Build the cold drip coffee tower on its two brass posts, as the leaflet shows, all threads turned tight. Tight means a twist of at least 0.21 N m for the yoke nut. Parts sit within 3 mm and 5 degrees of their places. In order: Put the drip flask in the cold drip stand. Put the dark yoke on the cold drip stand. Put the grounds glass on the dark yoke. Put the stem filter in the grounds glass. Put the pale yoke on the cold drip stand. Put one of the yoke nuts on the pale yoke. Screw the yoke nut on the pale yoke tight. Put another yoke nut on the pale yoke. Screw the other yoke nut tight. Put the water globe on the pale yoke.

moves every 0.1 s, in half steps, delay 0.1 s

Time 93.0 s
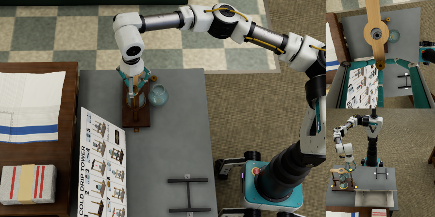C564 R479823434500600500593500463035t500476699i521512699m479512699e558770472

R503498497500334500500i501500500
R502496498500334500500
R502496498500334500500
R502496498500334500500
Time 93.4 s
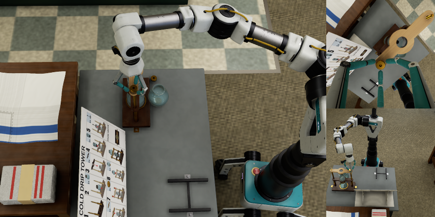C564 R479823434501600500587499549036t500476699i522512699m479512699e558769471

R503496497500334502500
R503498497500334500500
R502498498500334500500
R502498498500334500500
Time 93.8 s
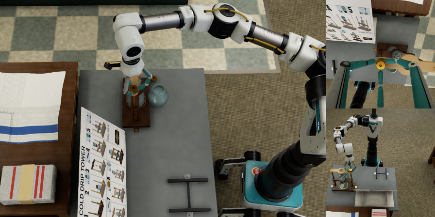C564 R479823434500600500517500599036t500476699i522512699m479512699e558769471

R503496497500334500500
R505496497500334500500
R503496497500334500500
R502496498500334500500
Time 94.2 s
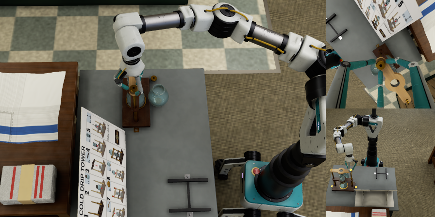C564 R479823434500600500434499575036t500476699i522512699m479512699e559769472

R502498498500334500500
R502498498500342500500t500501500i498499500m502499500
R503498497500384500500t500507500i493496500m507496500
R503498497500430500500t500511500i490494500m510495500
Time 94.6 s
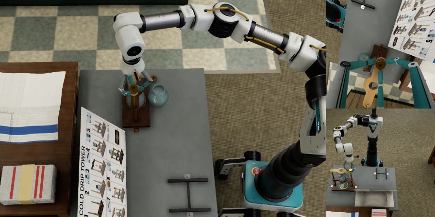C564 R479823434499600500400499501030t500478699i519511699m481510699e559769472

Rt500500501i498499500m501500500
Rt500505498i491495496m510495496
Rt500512495i482489492m520490492
Rt500519493i476486489m526486489
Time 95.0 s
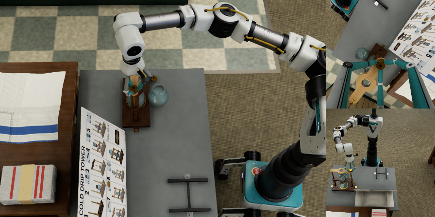C564 R479823434500600500401500488024t500482699i516509699m483509699e559769472

Rt500518493
hold
R503496497500508500500
R503496497500550500500t500516494
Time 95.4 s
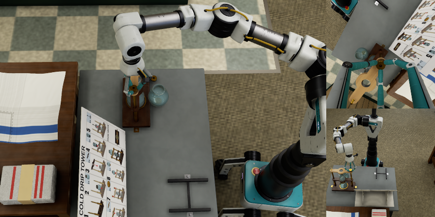C564 R479823434500600500401499488023t500483698i515509699m484509699e559769472

R503496497500598500500
R503496497500638500500
R503496497500656500500
R503496497500662500500
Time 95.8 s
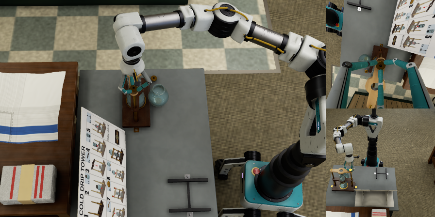C564 R479823434500600500411500546023t500482698i516509699m484509699e559769472

R503496497500664500500t500518494i475486489m525485489
R502496498500666500500
R502496498500666500500
R502496498500666500500
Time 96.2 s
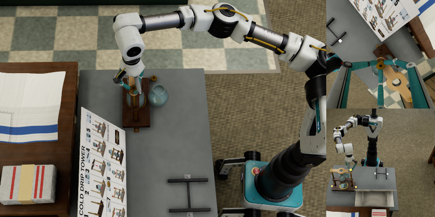C564 R479823434500600500480500598023t500482698i516509699m484509699e559769472

R505496497500666500500
R505496497500666500500
R505496497500666500500
R503496497500666500500
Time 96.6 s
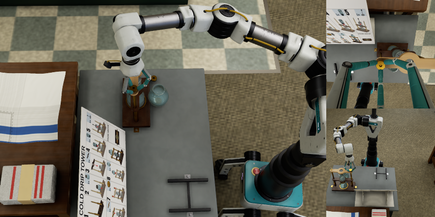C564 R479823434500600500563500577023t500482698i516508699m485509699e559769472

R503496497500666500500
R503496497500666500500i474487489m524484489
R505496497502666500500
R505496497502666500500
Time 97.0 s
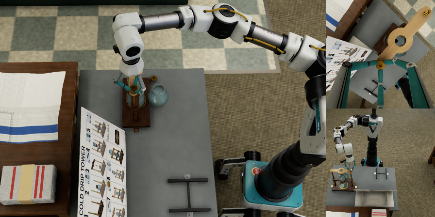C564 R479823434500600500600500499023t500482698i515509699m484508699e558769472

R503496497502666500500
R503496497500666500500
R503496497500666500500
R503496497500666500500
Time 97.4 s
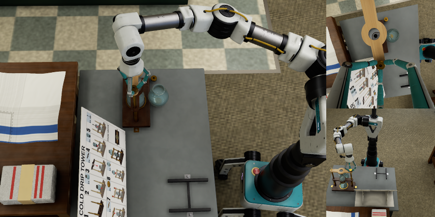C564 R479823434500600500570500429023t500482698i515509699m484508699e558770472

R503496497500666500500
R503496497502666500500
R503496497502666500500t500518494m526486489
R503496497500666500500
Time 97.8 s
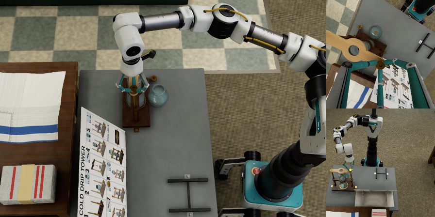C564 R479823434500600500478500402023t500482698i515509699m484508699e558770472

R503496497500660500500
R504496499500618500500
R503496497500562500500t500513496i481490493m520489492
R503496497500482500500t500504499i493496498m507496498
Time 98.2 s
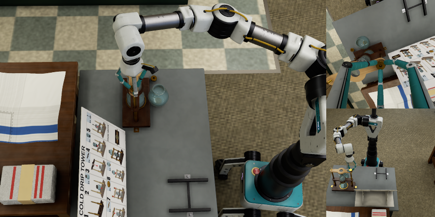C564 R479823434500600500421500439023t500482698i515509699m484509699e559770472

R503496497500414500500t500499500i501500500m499500500
R502496498500366500500t500499500i501500500m499501500
R502496498500344500500t500499500i502500500m500502500
R502498498500338500500t500498500i502501500m499502500
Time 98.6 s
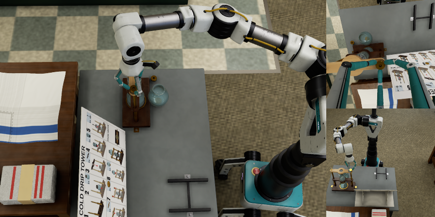C564 R479823434500600499464500407028t500480698i517510699m482509699e558770472

R502498498500336500500i502501500
R503498497500334500500t500498500i503502500m497501500
R503498497500334502500m498501500
R503498497500334502500t500498501i502501500m498502500
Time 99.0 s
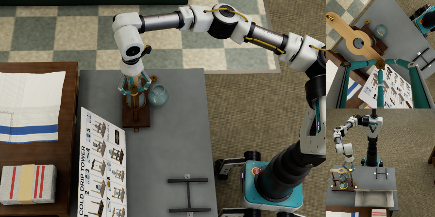C564 R479823434501600500540499408032t500478698i520511699m480511699e558770471

R502498498500334502500
R504498499500334500500
R502498498500334500500t500499500
R503498497500334500500
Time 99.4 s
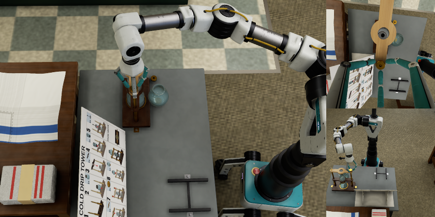C564 R479823434501600500599499484036t500476699i521512699m478512699e558769471

R503498497500334502500
R503496497500334502500
R502496498500334502500
R502496498500334500500
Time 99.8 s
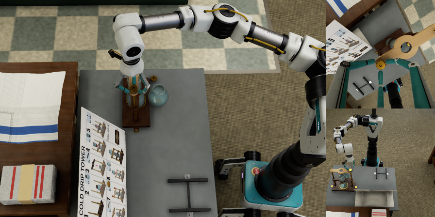C564 R479823434500600500574500567036t500475699i521512699m478512699e559769472

R502498498500334500500
R503498497500334500500
R503498497500334500500
R502498498500334500500
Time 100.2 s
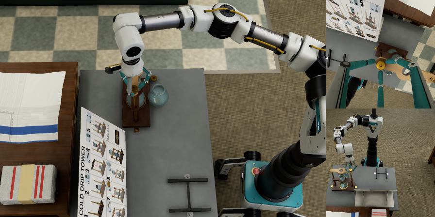C564 R479823434500600500494500600036t500475699i521512699m478512699e559769472

R502498498500334500500
R502498498500334500500
R502498498500334500500
R503498497500334500500
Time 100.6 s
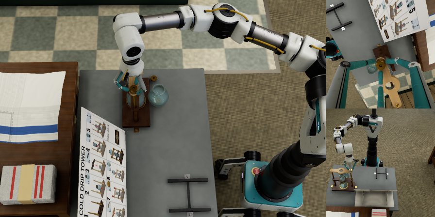C564 R479823434500600500426500567036t500475699i521512699m478512699e559769472

R503500497500342500500t500502500i498499500m502499500
R503500497500384500500t500508500i493496500m507496500
R504498499500430500500t500511500i490494500m510494500
R504498499t500502499i497499499m503498499
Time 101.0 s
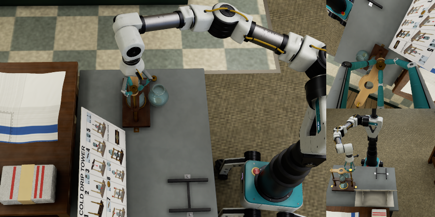C564 R479824434500600500400500492026t500481700i516510700m483510700e559769472

Rt500508497i489493495m512494495
Rt500516494i479486490m523488490
Rt500520493i474483488m527485488
Rt500519493m526486489
hold
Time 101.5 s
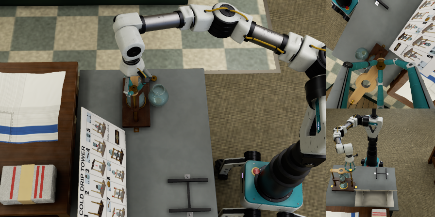C564 R480824434500600500401500488023t500483698i516509699m484508699e559769472

R503496497500508500500m526487489
R501496496500550500500t500517494
R501496496500598500500
R503496497500638500500i473486489m526487489
R503496497500656500500i472489489m525485489
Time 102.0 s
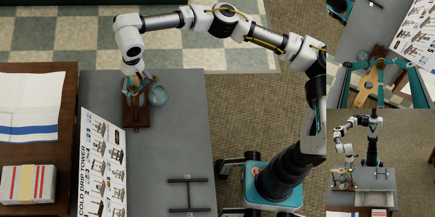C564 R479824434500600500401500517023t500483698i517506699m485510699e559769472

R502496498502662500500i471490489m524484489
R502496498502664500500
R502496498502666500500i471491488m524483489
R502496498500666500500
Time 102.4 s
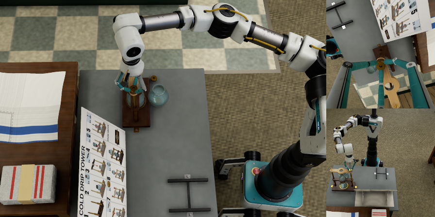C564 R479824434500600500449500586022t500483698i516508699m485511698e559769472

R502496499500666502500
R504496499500666500500
R504496499500666500500
R505496497500666500500
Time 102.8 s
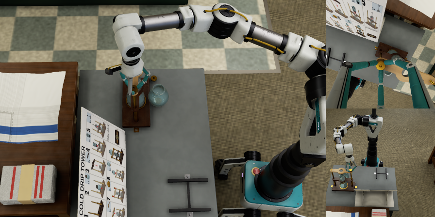C564 R479824434500600500535500594022t500483698i515509698m485510699e559770472

R505496497502666500500
R505496497502666500500
R505496497500666500500
R505496497500666500500i474487489m524484489
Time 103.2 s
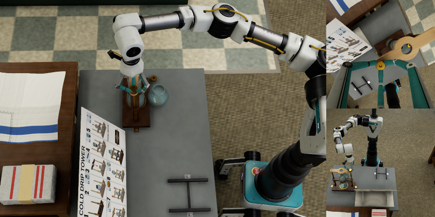C564 R479824434500600500595500532022t500483698i515509698m485509699e559770472

R505496497500666500500
R503496497500666500500
R503496497500666500500
R503496497500666500500
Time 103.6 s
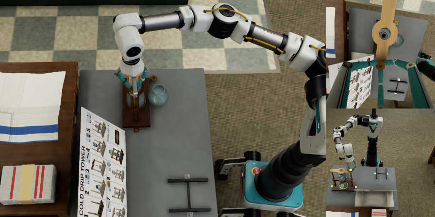C564 R479824434500600500584500446022t500483698i515509698m484509699e559770472

R503496497500666500500
R503496497500666500500
R503496497500666500500
R503496497500666500500
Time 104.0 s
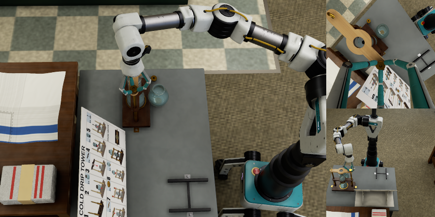C564 R479824434500600500511500401022t500483698i515509698m484509699e559770472

R503496497500666500500
R503496497500658500500
R503496497500618500500
R503496497500564500500t500513496i480490492m519488492
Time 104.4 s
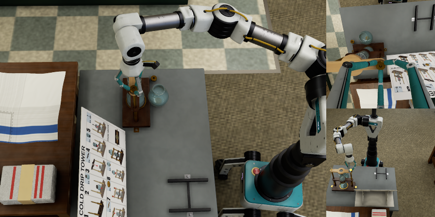C564 R479824434500600500431500427022t500483698i515509698m484509699e559770472

R502496498500482500500t500505499i493496498m507496498
R502496498500414500500t500499500i501500500m499500500
R502496498500366500500t500499500i501501500m499501500
R502496498500344500500t500499500i501500500m499501500
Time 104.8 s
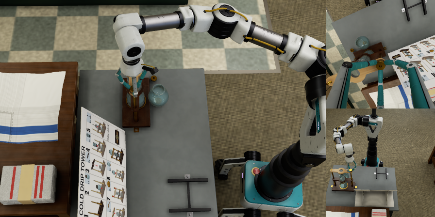C564 R479824434500600500437500422026t500481698i516510699m482510699e559770472

R502496498500338500500t500498500i502500500m499501500
R503496497500336500500i502501500
R503498497500334500500
R503498497500334500500t500499500i502501500m498501500
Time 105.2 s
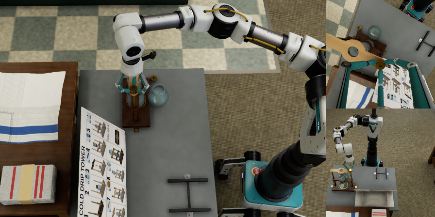C564 R479824434500600499518499402030t500478698i518511699m481511699e558770472

R502498498500334500500t500498500i502501500
R502496498500334502500t500498500i502501500m498501500
R502496498500334502500t500498501
R503496497500334502500
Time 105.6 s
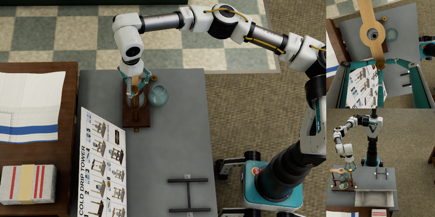C564 R479824434501600500588499452035t500476699i520512699m479512699e559770472

R503496497500334500500i501500501
R503498497500334500500
R503498497500334500500
R502498498500334502500
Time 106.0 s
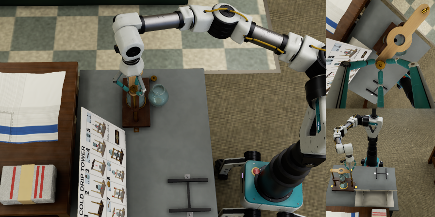C564 R479824434501600500592499539037t500475699i522513700m479512699e558769471

R502496498500334502500
R502496498500334500500
R503496497500334500500
R503498497500334500500
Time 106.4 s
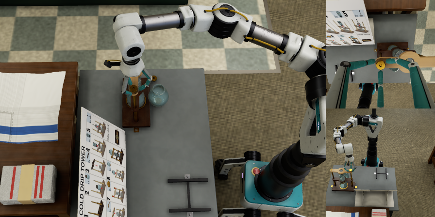C564 R479824434500600500538500592037t500475699i522513700m479512699e559769472

R503498497500334500500
R504498499500334500500
R502496498500334500500
R502496498500334500500
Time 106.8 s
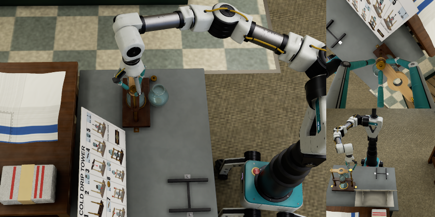C564 R479824434500600500443500582037t500475699i522513700m479512699e559769472

R502498498500334500500
R502498498500342500500t500503500i497498499m502499500
R502500498500384500500t500508500i492495499m507496500
R503498497500430500500t500511500i490494500m510495500
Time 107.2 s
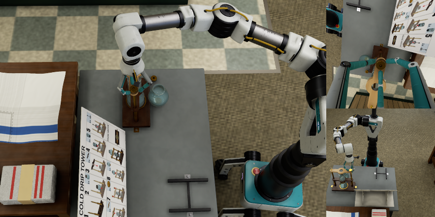C564 R479823434500600500400500509033t500477699i520511699m480511699e559769472

Rt500503499i496498499m504498499
Rt500509496i487492495m513493495
Rt500517493i478486490m523487490
Rt500520492i475484488m527486488
